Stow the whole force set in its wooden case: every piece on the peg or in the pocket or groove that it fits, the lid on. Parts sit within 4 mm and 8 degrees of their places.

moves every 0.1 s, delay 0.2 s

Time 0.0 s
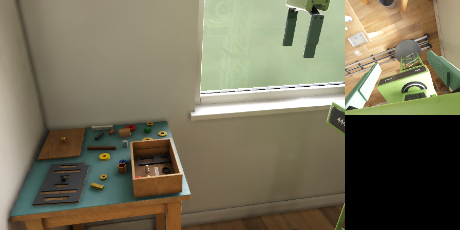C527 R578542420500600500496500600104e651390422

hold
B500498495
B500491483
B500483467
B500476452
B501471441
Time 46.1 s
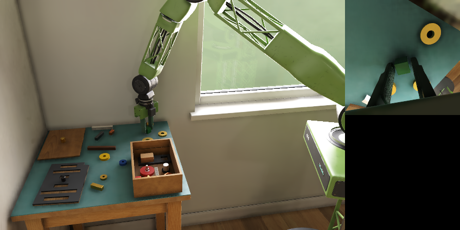C527 R475670541500600500567500574035e528507516

hold
hold
hold
hold
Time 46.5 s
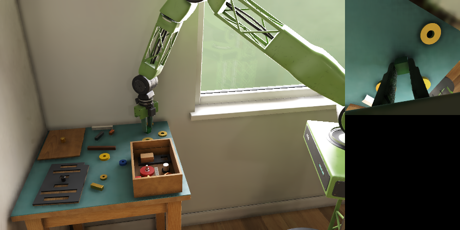C527 R474670541500600500567500574024e528507516

hold
hold
R502496496500496500500
R504491490500492500500
R507483480500489500500
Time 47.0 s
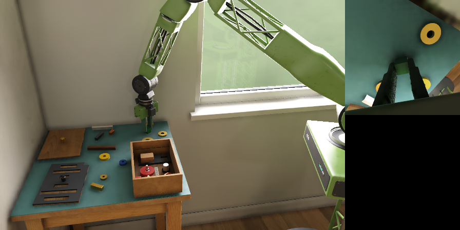C527 R475669541500600500565500576024e528506516

R510476471500486500500
R513472464500485500500
R514471461500485500500
R515472460500485500500
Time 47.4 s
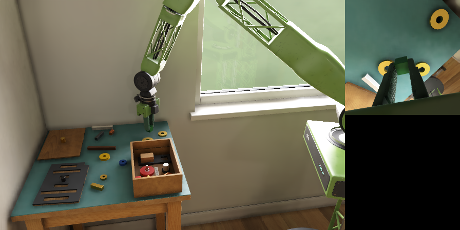C527 R479660529500600500548500588024e532496507

R516473459500485499500
R516476459499484499500
R516479458499484500500
R516483456500484500500
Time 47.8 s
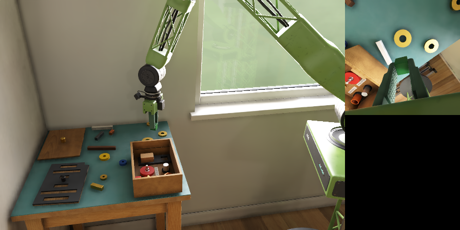C527 R485648510500600500526500597024e539483493

R516488456500484499500
R514497462499485499500
R511506469499486500500
R508518475500488500500
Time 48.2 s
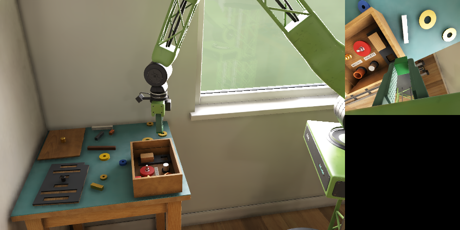C527 R492643492500600500502500600024e543476480

R507528482500490500500
R504536490500493500500
R502538496500496500500
R500532499
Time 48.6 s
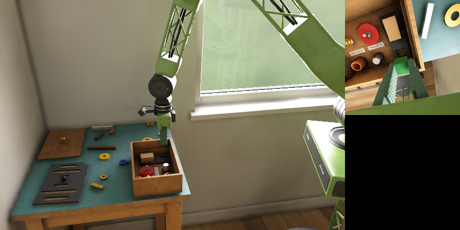C527 R495654484500600500486500599024e535483476

R500522500
R500510500
R500503500
hold
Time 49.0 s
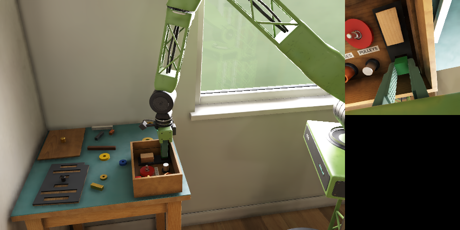C527 R495664483500600500485500599024e528490477

R500500500
hold
R500501500
R500503500
R500504500
R500504500
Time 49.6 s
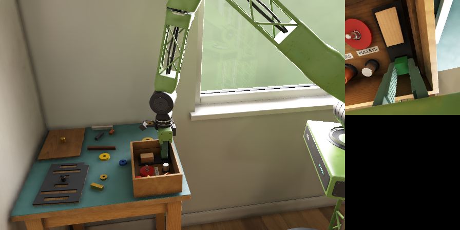C527 R495665483500600500485500599024e528491477

R500504500
R500504500
R500504500
R500504500
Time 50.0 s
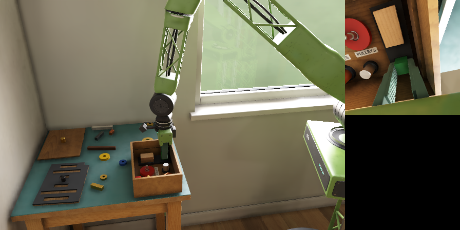C527 R495667483500600500485500599024e526492478

hold
R500500500
hold
hold
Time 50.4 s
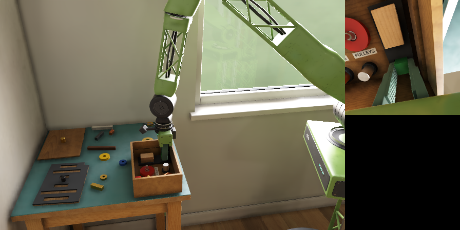C527 R495668483500600500485500599024e526493478

hold
hold
hold
R500500500500500500510
R500500500500500500507
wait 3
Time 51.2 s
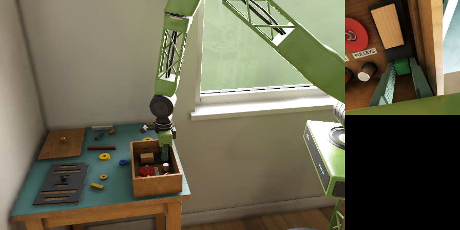C527 R495668483500600500485500599031e526493478

R500493500
R500481500
R500469500
R500461500
R495464500
R488473501
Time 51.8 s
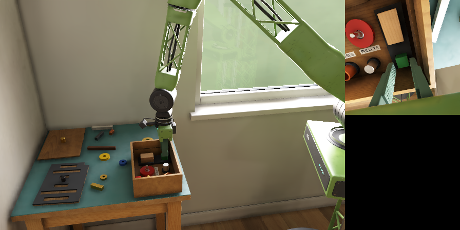C527 R495658483500600500485500599031e534483476

R474485502
R461491504500500500521
R452496505
R447500505
